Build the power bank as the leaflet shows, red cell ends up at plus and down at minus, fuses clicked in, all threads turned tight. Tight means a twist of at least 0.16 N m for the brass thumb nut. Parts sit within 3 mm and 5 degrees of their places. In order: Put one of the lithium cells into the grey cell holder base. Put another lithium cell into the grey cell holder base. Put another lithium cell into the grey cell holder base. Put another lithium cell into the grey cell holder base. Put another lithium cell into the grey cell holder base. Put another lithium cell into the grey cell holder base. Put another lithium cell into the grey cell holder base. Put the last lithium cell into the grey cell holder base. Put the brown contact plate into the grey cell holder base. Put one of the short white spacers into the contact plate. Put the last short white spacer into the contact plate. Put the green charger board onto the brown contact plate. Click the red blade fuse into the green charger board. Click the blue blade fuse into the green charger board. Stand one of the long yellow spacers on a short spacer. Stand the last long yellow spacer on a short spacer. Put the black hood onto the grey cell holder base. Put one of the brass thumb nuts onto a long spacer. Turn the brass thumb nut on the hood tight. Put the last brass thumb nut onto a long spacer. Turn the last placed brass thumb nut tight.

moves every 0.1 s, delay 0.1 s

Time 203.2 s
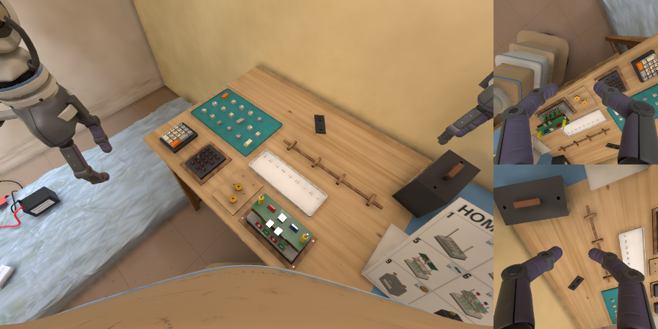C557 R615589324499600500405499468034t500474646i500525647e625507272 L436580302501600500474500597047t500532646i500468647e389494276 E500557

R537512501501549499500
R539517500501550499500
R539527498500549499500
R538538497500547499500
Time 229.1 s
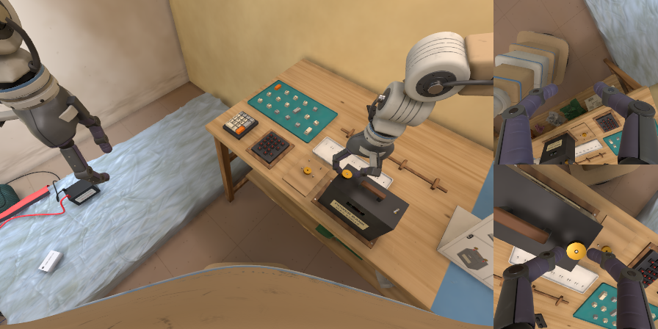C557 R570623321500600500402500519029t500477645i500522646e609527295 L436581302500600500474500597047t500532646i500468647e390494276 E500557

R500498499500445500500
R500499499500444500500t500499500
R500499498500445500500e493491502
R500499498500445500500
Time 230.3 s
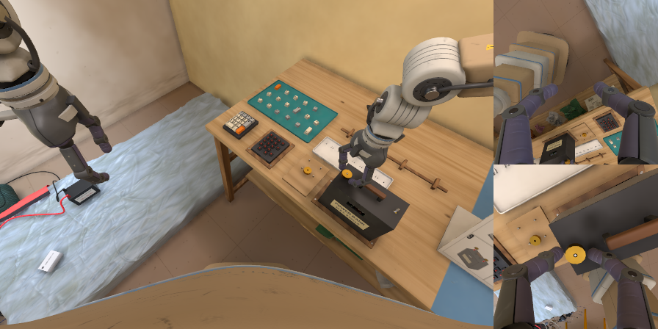C557 R570625321500600500532500405030t500476645i500523646e607524295 L436580302500600500474500597047t500532646i500468647e390494276 E500557

R499499499500502500500t500504500i500496500
R499498499500505500500
R499498498500510500500i500496500
R500499498500517500500t500504500i500499500
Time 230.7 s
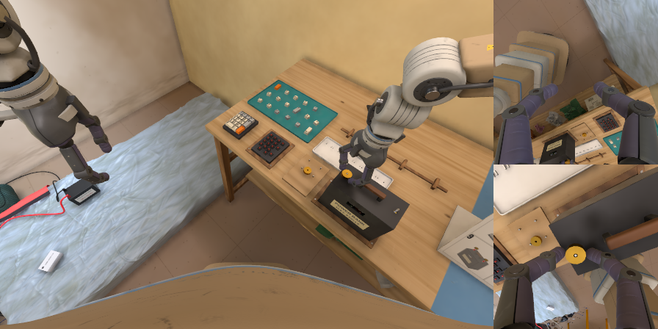C557 R570625321500600500529500404025t500479646i500521646e607524295 L436580302500600500474500597047t500532646i500468647e390494276 E500557

R500499499500533500500t500500501i500499500
R500499499500549500500t500504499i500493498
R500499498500558500500t500508497i500486495e500507501
R500499498500560500500t500511495i500483493
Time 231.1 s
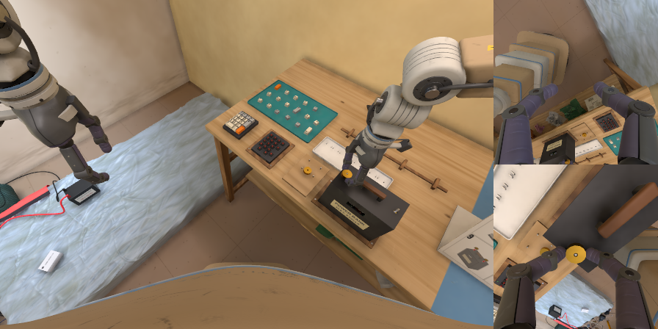C557 R570625321500600500485500401023t500480646i500519646e608526295 L436580302500600500474500597047t500532646i500468647e390494276 E500557

R500499499500560500500i500485494
R500499499500560500500t500512496i500484494
R499498499500559500500e499506501
R500498499500559500500
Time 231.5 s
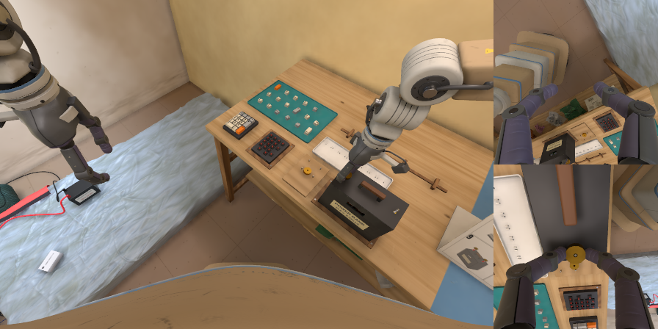C557 R570625321500600500414500448020t500481645i500518646e609530295 L436581302500600500474500597047t500532646i500468647e390494276 E500557

R500498499500560500500
R500499499500560500500e501504501
R500498499501559500500e499497501
R500498499501559500500
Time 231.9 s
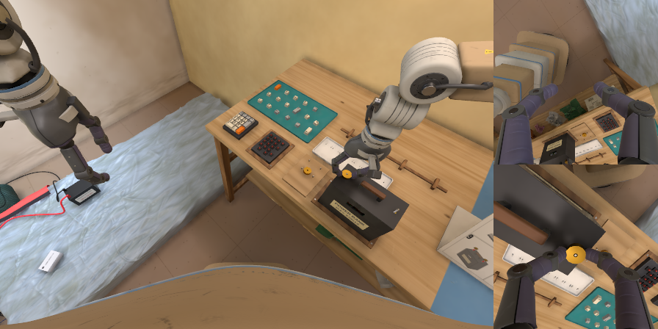C557 R569625321500600500405500531020t500481646i500518646e609532295 L436581302500600500474500597047t500532646i500468647e390494276 E500557

R500499499500560500500e500503500 Le501501501
R500499499500559501500e499499500
R500498499500559500500
R500498499500555500500
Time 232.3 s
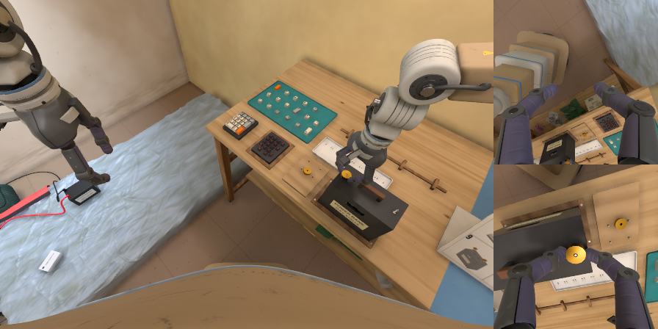C557 R569625321500600500461500592020t500481646i500518646e609532295 L436581302500600500474500597047t500532646i500468647e390494276 E500557

R500499499500535500500
R500499499501514500500
hold
R500498499500500500500
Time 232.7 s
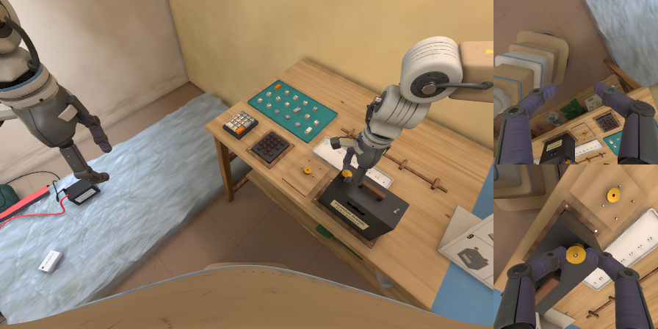C557 R569625321500600500513500599020t500481646i500518646e610533294 L436580302500600500474500597047t500532646i500468647e390494276 E500557

Re499496502
hold
hold
Rt500508497i500487496
